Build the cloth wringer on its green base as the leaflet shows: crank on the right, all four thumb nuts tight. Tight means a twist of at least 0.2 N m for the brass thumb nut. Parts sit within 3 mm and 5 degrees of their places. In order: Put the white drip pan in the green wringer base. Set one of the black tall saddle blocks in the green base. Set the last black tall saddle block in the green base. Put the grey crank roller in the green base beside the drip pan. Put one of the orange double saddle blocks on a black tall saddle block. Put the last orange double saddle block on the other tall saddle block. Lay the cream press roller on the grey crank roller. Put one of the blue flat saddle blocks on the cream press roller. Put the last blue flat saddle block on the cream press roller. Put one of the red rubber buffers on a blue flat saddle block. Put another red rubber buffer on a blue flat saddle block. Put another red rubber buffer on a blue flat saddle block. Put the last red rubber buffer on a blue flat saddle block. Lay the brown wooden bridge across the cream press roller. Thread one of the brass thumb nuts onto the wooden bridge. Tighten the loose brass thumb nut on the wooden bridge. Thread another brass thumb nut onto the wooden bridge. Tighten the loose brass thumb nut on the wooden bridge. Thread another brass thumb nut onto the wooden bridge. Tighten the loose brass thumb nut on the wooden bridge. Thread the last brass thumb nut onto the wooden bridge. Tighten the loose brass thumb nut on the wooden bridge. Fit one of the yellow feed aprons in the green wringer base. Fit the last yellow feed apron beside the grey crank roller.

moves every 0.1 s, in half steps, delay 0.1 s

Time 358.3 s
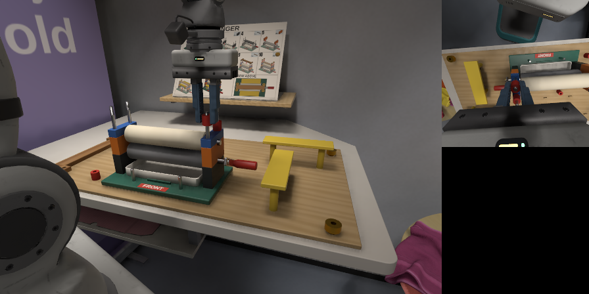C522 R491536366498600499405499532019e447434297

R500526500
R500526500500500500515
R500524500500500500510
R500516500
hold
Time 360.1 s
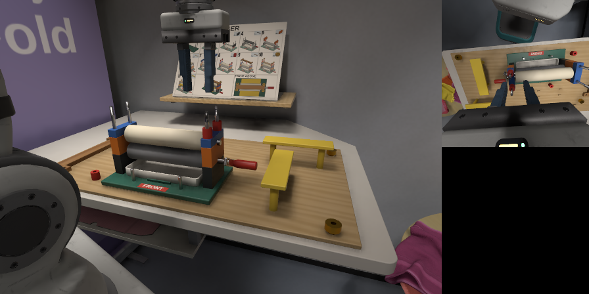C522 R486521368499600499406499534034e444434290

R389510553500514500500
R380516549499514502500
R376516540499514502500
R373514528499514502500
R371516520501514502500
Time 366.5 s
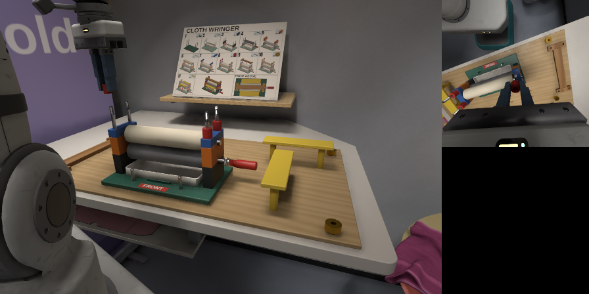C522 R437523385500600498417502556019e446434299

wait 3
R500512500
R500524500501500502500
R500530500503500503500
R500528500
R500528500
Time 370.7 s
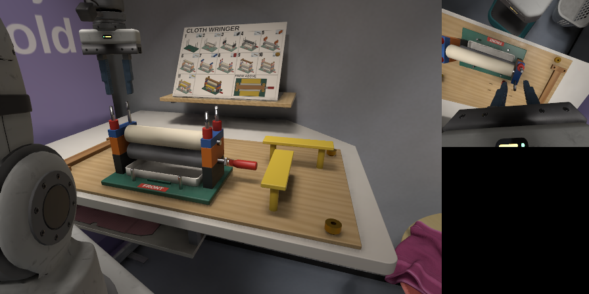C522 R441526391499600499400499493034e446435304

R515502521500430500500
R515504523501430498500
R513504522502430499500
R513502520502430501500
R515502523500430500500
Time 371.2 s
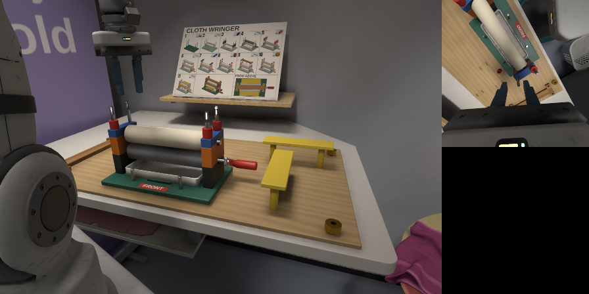C522 R445527397499600500429499430034e446435309

R515504523500430500500
R515504521500430500500
R515502521502432501500
R515504521502432499500
R515504521501430498500
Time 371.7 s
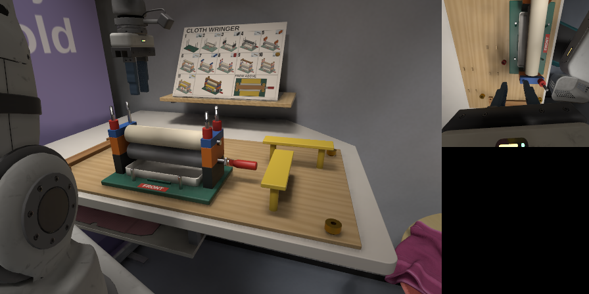C522 R449527403499600499484499401034e447436315

R513502520500430500500
R515504521500430500500
R515506521500430500500
R515518523500430500500
R515532523500432500500
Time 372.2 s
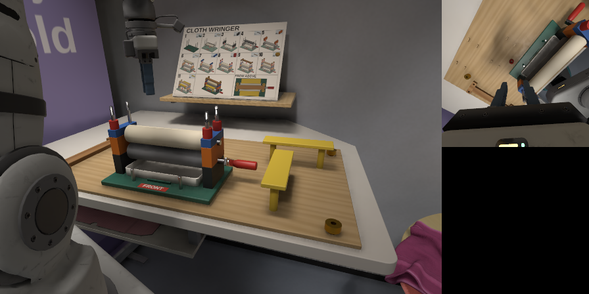C522 R453529409499600498546499411034e448438321

R513562520500436500500
R512590518500444500500
R507608512500460500500
R504610507501478498500
R501596502502492499500
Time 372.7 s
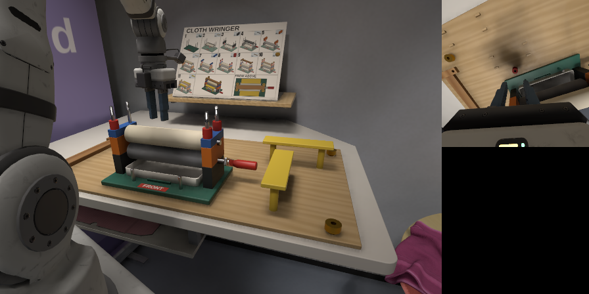C522 R456547413499600497581499441034e449442333

R500576500502498501500
R501550498
R500530500
R500514500
hold
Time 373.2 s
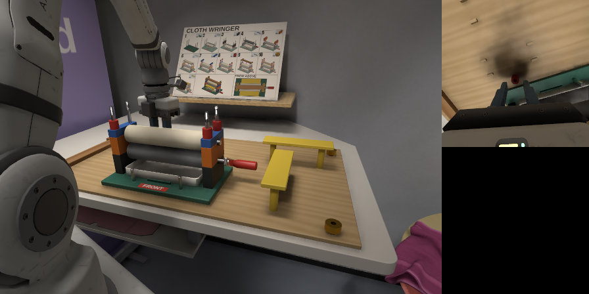C522 R456565413499600498583499444034e450446343

hold
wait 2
R500510500501500498500
R498520499
R498532499499498498500
R500536500
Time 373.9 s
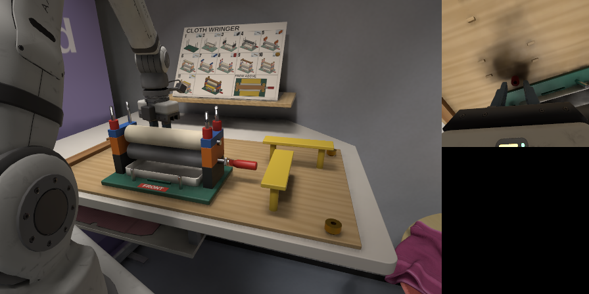C522 R456568413500600498583499444034e450447344

R500532500501500498500
R500520500
R500510500
R500504500
hold
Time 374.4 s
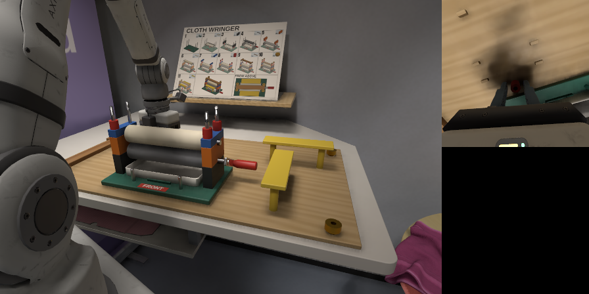C522 R456574413502600498583498445034e450450348

R500498500500500500476
R500498500
hold
hold
hold
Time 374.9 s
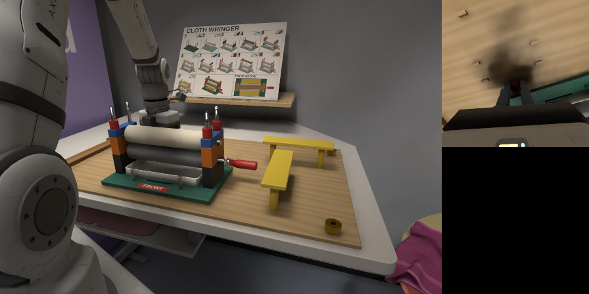C522 R456574413502600498583498445019e450450348

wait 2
R500490500
R500478500
R500458500
R501444498
R500442500
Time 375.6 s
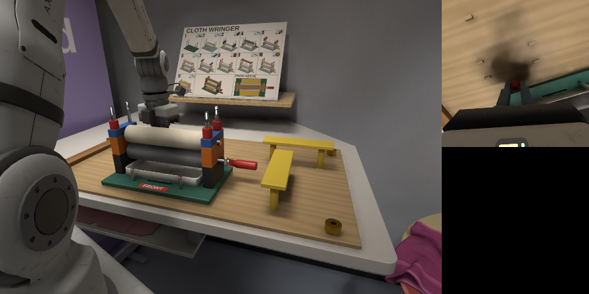C522 R456570413502600498583498445019e450448345

R500450500
R500464500
R500478500
R500490500
hold
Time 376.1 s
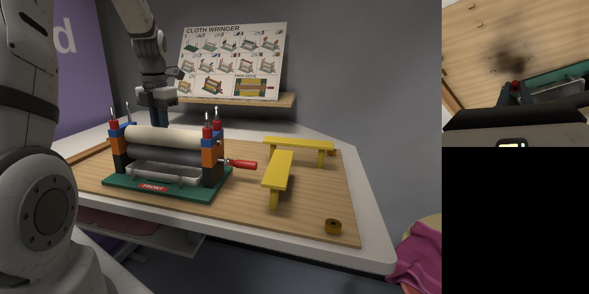C522 R456558413502600498583498445019e449444339

hold
R500488500
R498472499
R497446497500504500500
R494426492500510500500
R484410481500524500500
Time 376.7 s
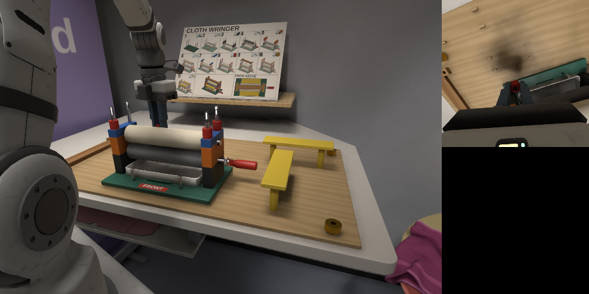C522 R456552413502600498583498444019e449443336

R474404472500540500500
R466418464499552502500
R463438461499558502500
R465454462499560502500
R466462464498556499500
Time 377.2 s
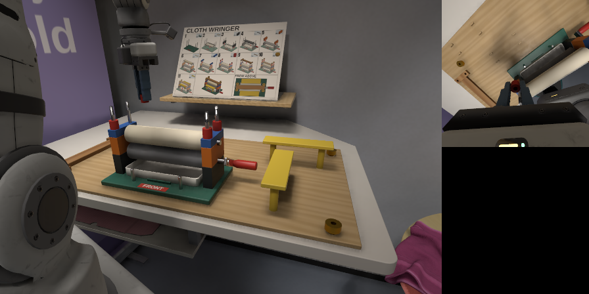C522 R449531406501600499557498418019e447437320

R471470470498546499500
R477478477499534502500
R486486484499524502500
R492490490500516500500
hold
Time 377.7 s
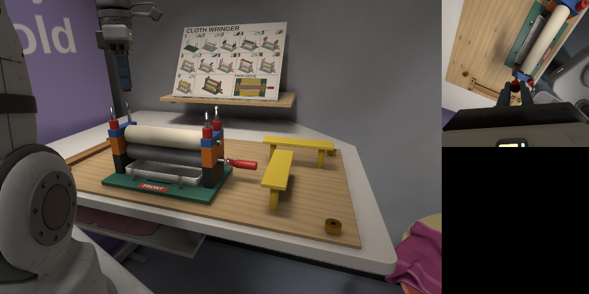C522 R442523399500600498522498402019e445435311

R498498499
hold
hold
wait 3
R501512498
R501522498
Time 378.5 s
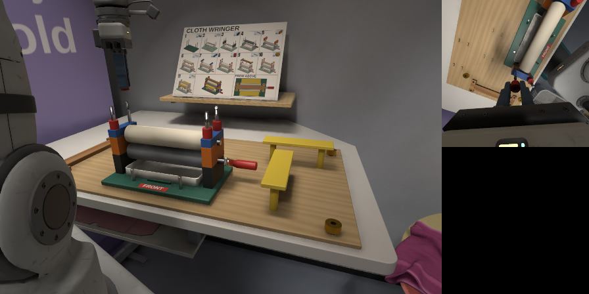C522 R442523398500600498519498402019e445435311

R500530500
R500530500500498500500
R500528500
R500526500
R500524500
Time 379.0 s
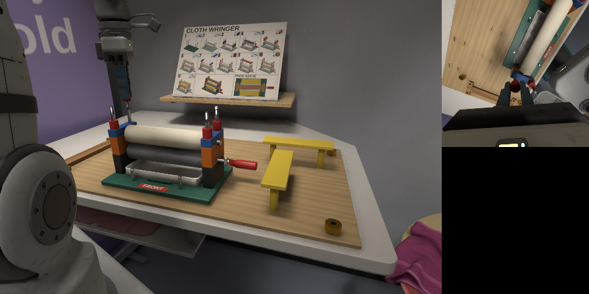C522 R442530398500600498520498402019e445436313

R500524500
R501522498
R500518500
hold
hold
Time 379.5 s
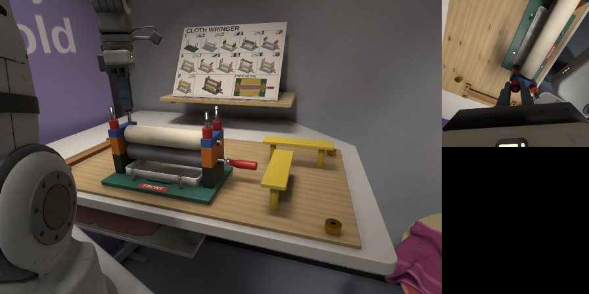C522 R442536398500600498520498402019e445436315

hold
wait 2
R500510500
R500522500
R500528500
R500526500500500500514
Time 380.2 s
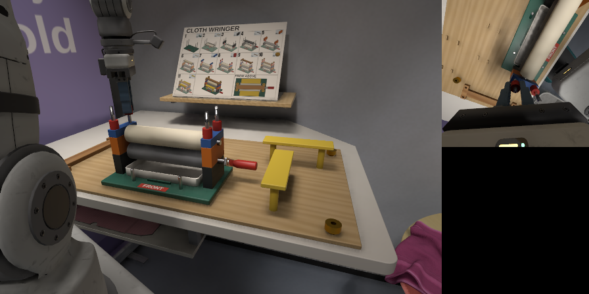C522 R442538398500600498520498402019e445436316

R500520500500500500510
R500516500
hold
hold
hold
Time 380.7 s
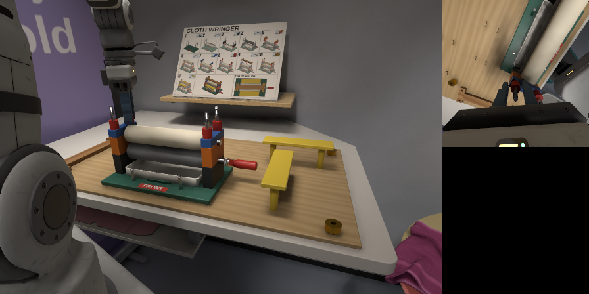C522 R442543398500600498520498402029e445437319

hold
hold
R500486500
R500470500
R501446498
R498432499
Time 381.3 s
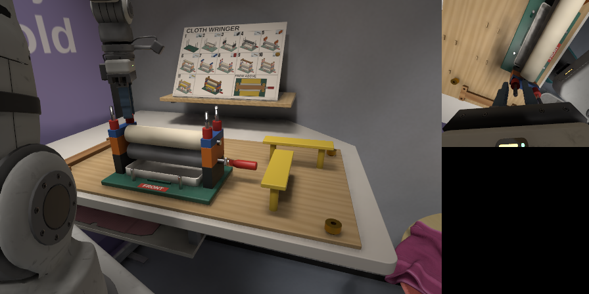C522 R442539398500600498520498402029e445437317

R493432504500494500500
R483450510500488500519
R465484522500476500500
R446514531500464500500
R429538543499452502500
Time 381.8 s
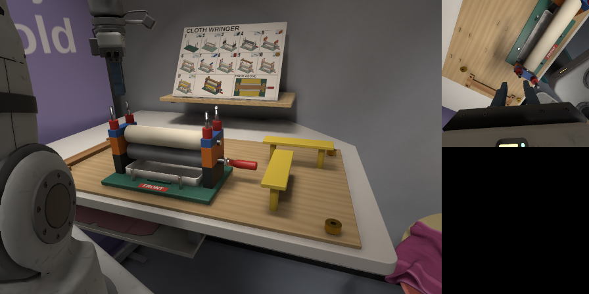C522 R438527400501600498529498404034e445436314

R414550552499442502500
R405556555501434502500
R402558557501432502500
R404560557501434502500
R409564555499438502500
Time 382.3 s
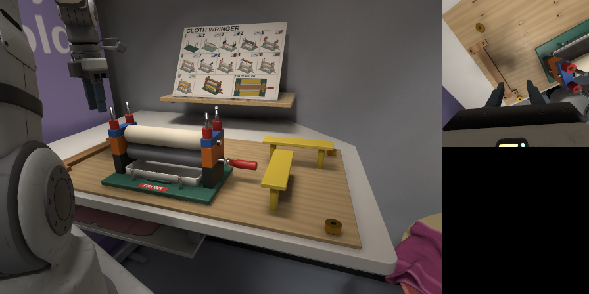C522 R414541414500600498577498436048e437442332

R427576543499450502500
R449586530501464502500
R473582518501480502500
R487570511501490502500
R495550503
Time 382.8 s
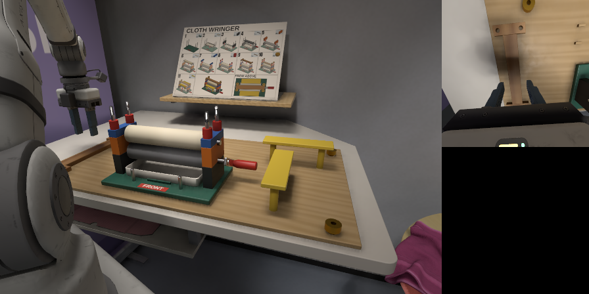C522 R399561423500600497594499466048e426453349

R500530500
R500514500
hold
R500500500
hold
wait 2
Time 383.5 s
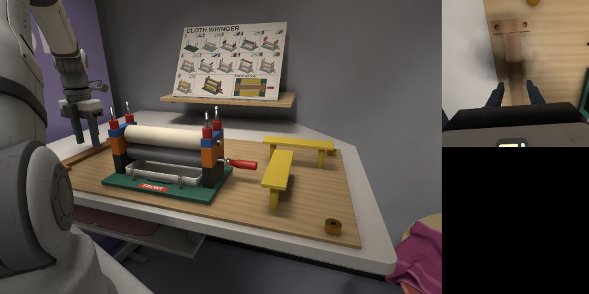C522 R399567423499600498594500467048e425455352

R502508501501500498500
R501518502501498496500
R501528502
R501532502501500498500
R502528501
R500518500
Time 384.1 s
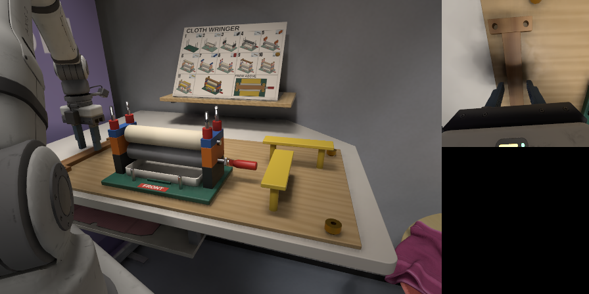C522 R399572424501600498595498468048e424457355

R500508500
hold
hold
R500500500500500500475
hold
hold
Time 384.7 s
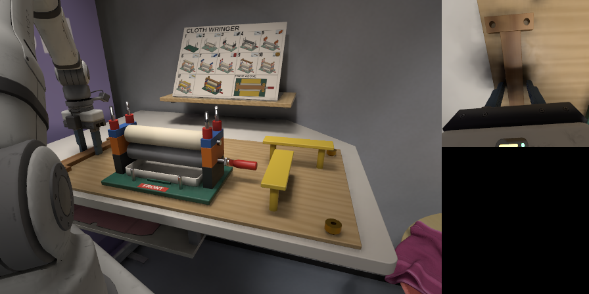C522 R399575424502600498595498468048e423458356

hold
hold
hold
R501494498
R501486498
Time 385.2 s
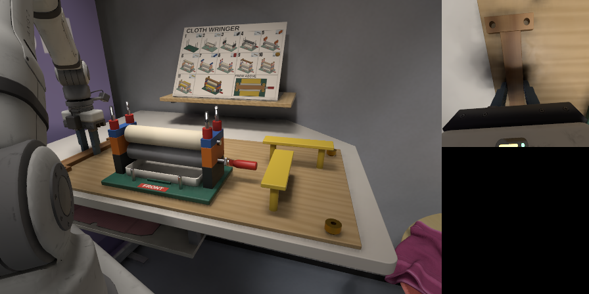C522 R399575424502600498595498468033e423458356

R500468500
R499450502
R500440500
R501442498
R500454500
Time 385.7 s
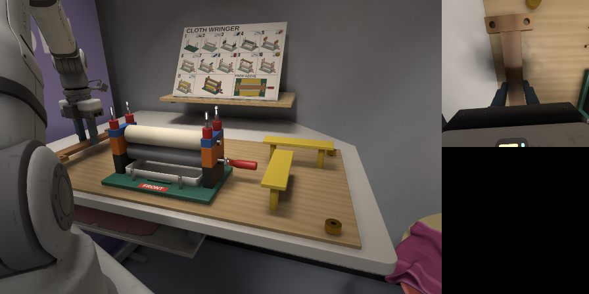C522 R399566424502600498595498468033e425455352

R500470500
R500484500
hold
hold
hold
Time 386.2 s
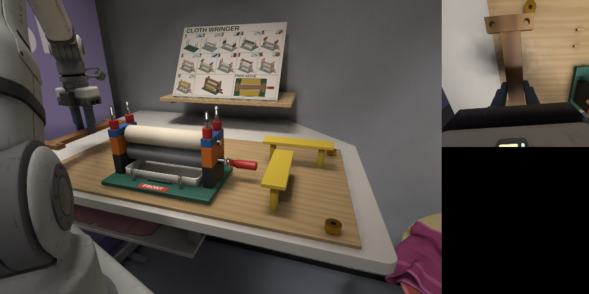C522 R399559424502600498595498468033e426453349

R500486500
R500470500
R505442497500502500500
R510420492500506500500
R527400482500518500500
R545398471500530500500
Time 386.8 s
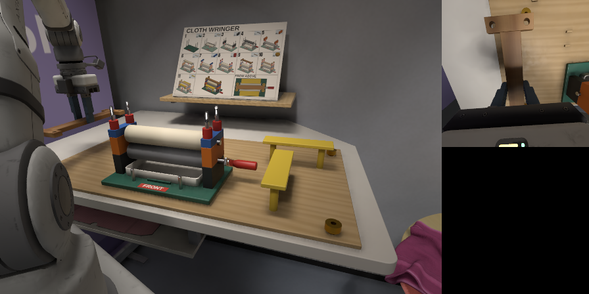C522 R400548423502600498594498466033e428449345

R569416456500546500500
R585440446500558500500
R596460441500564500500
R599472437498566499500
R599480437498566499500
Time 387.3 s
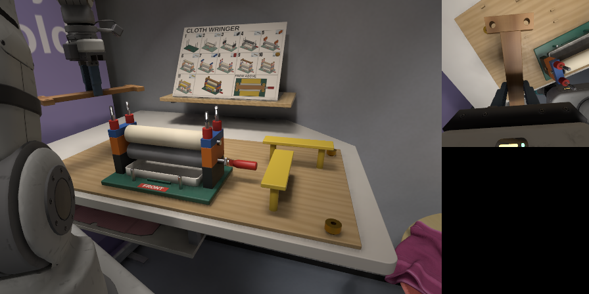C522 R418529412500600499571499430033e438440326

R599482437498568499500
R601480438498568499500
R601480438500566500500
R597480439501564498500
R591482443499562498500
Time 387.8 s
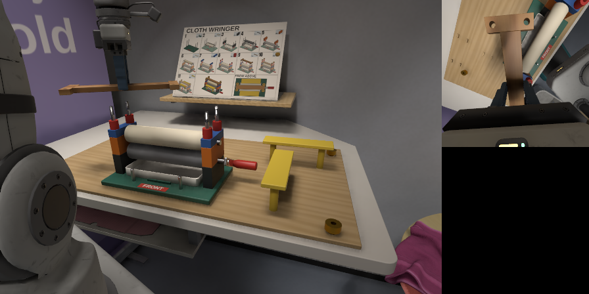C522 R444523396499600499518499402033e446435308

R581484451498554499500
R568490460498546499500
R552500468499534498500
R537512477499524498500
R521520489500514500500
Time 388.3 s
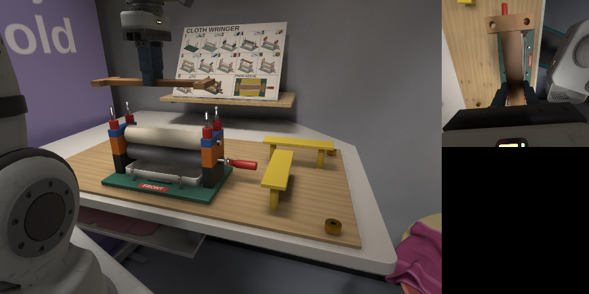C522 R464520383499600499473498404033e446434297

R509520496500506500500
R502512501
R500504500
hold
hold
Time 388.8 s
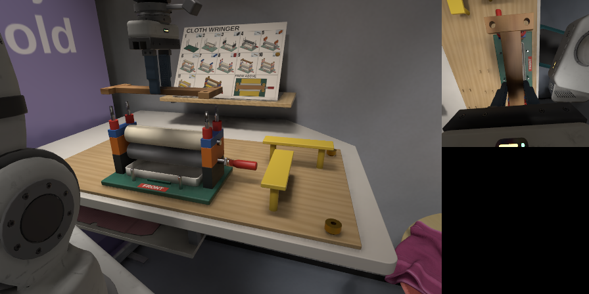C522 R467524382499600498467498406033e447434297

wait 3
R500510500
R500520500
R500528500
R500528500498500499500
R500528500
